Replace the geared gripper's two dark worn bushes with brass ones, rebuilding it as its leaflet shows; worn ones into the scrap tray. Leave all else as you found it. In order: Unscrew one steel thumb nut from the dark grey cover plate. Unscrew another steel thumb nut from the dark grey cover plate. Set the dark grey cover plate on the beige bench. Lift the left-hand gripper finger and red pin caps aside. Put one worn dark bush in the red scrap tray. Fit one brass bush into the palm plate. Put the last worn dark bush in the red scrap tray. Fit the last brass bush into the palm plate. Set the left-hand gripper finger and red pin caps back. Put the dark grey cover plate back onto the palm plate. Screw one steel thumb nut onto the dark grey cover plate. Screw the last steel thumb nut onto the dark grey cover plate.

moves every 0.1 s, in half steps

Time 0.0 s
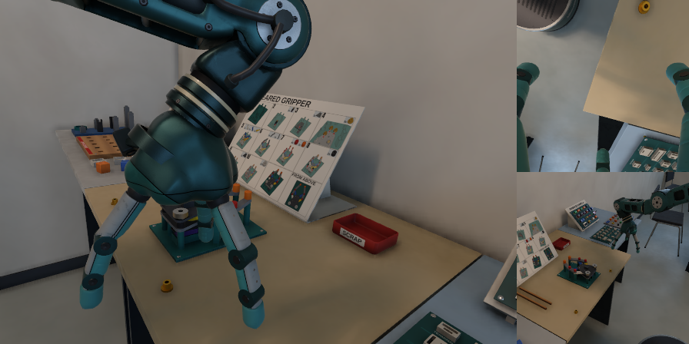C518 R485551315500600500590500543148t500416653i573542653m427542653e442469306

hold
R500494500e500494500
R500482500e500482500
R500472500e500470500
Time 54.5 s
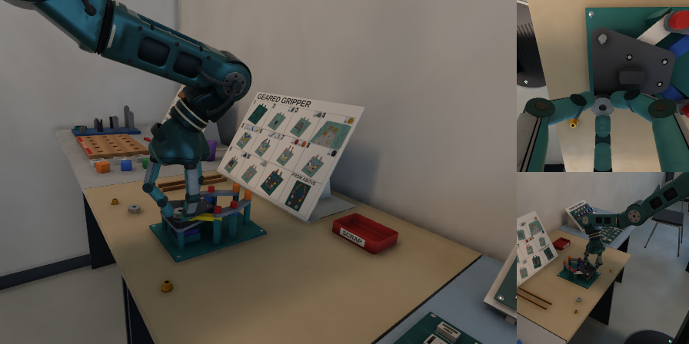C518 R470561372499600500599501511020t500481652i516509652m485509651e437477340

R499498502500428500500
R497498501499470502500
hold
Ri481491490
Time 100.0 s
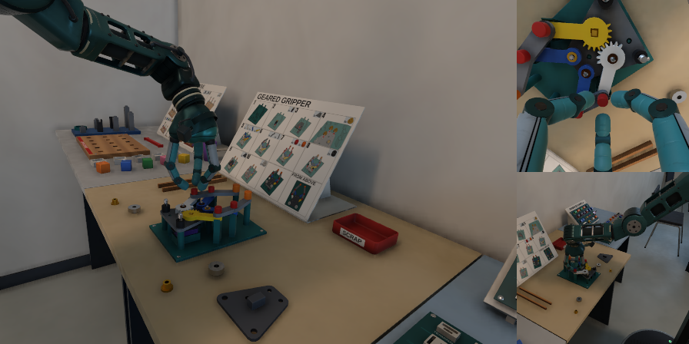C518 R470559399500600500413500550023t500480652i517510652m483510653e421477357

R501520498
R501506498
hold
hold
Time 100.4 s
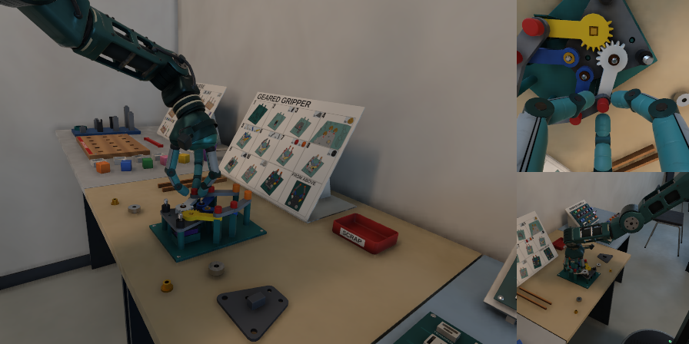C518 R471561399500600500413500550023t500480652i517510652m483510653e422475359

Rt500503500i497498500m503498500
Rt500505500i496498500m505497500
R498500499i496497500
Rt500505500i495497500m505497500
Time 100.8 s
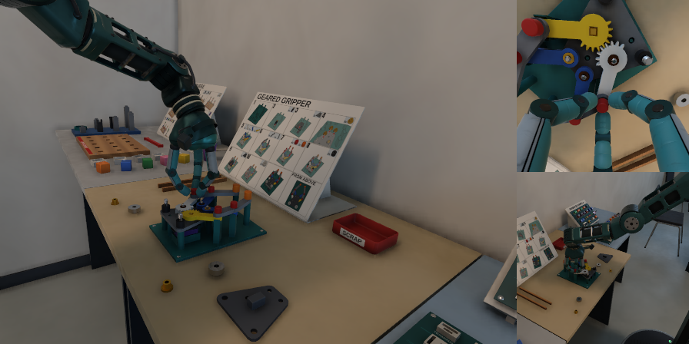C518 R471562399500600500413500550014t500484652i514508653m487507653e422475358

Rt500505500i495497500m505497500
R500500500t500499500i495497500m501500500
Rt500503498i495497497m506497496
Rt500509495i489494493m512493492
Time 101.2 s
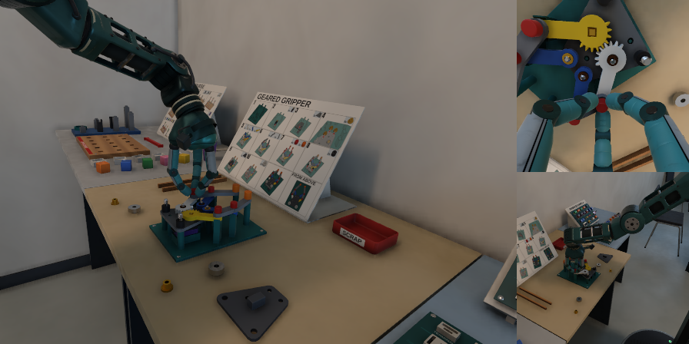C518 R470561399500600500413500550011t500485653i511506653m488507653e422475358

Rt500511495i489494492m513492492
hold
Ri490494494
hold
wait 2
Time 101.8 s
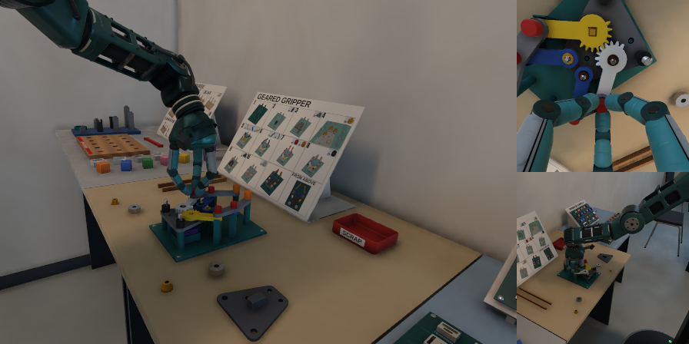C518 R470562399500600500413500550009t500486652i510506652m489507653e422475358

R500498500
R500492500
R500486500
R500478500
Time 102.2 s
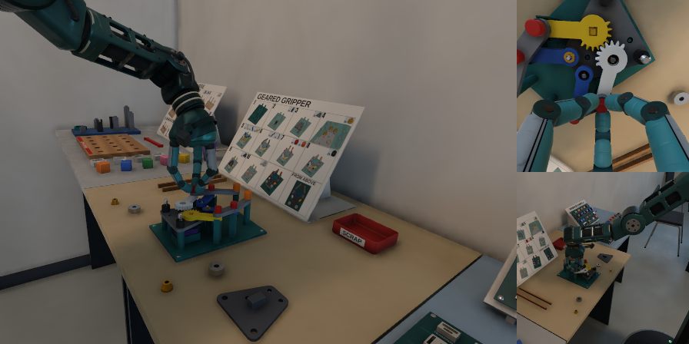C518 R470560399500600500413500550009t500486652i510506652m489507653e421477357

R500474500i491494495m512491493
R498476499m512491493
R500480500m512491493
Rm512491493
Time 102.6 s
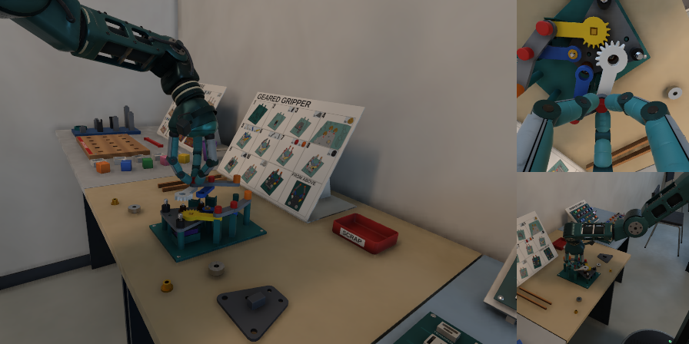C518 R470555399500600500413500550009t500486652i510506652m489507653e420479355

R500496500m512491492
Rm512491492
Rm512491492
Ri491494495m512491493
R496492502i491494495m512491492
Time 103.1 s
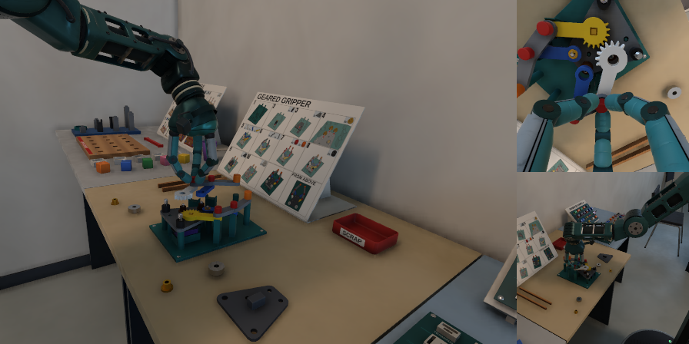C518 R470555399500600500413500550009t500486652i510506652m489507653e420479355

R486484507i491494495m512490492
R465482520i491494495m512490492
R445486531i491494495m512490492
R430492540i491494495m512490492
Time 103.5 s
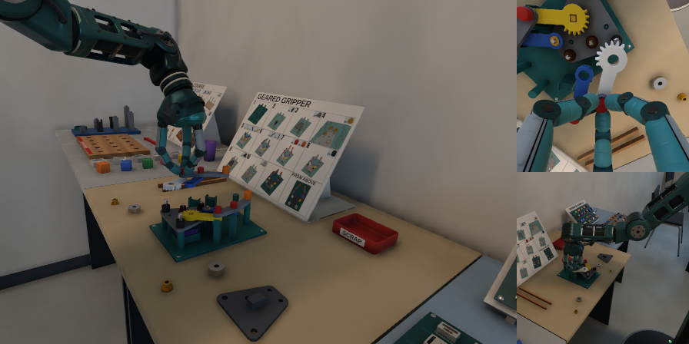C518 R462551404500600500413500550009t500486652i510506652m489507653e416480356

R423498542500498500500i491494495m511490492
R429506541i491494495m511490492
R442512533i492494495m511490492
R462516520i492494495m511490492
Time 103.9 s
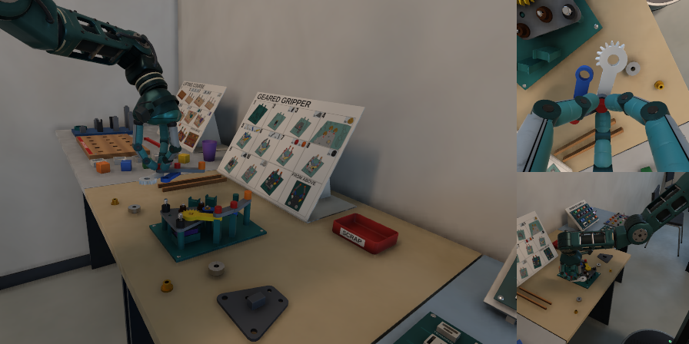C518 R448553412500600500413500549009t500486652i510506652m489507653e409480360

R482516509m511490492
R493510503m511490492
Rm512489492
Ri492495495m512489492
Ri492495495m512489492
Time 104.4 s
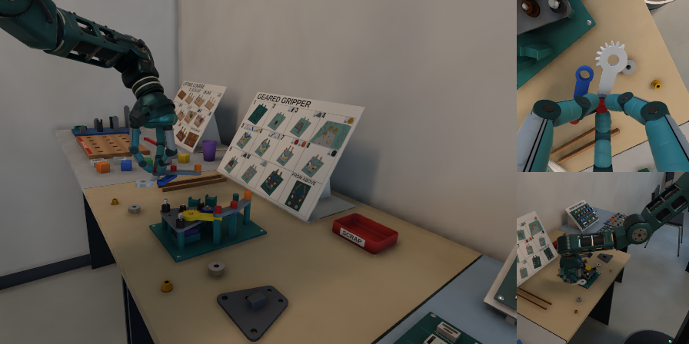C518 R446555412500600500413500549009t500486652i510506652m489507653e409479362

R500502500m511489493
R500512500t499510495m511489493e501510503
R502528501m512489493e501528503
R501544498i493495496m512489492e501540503
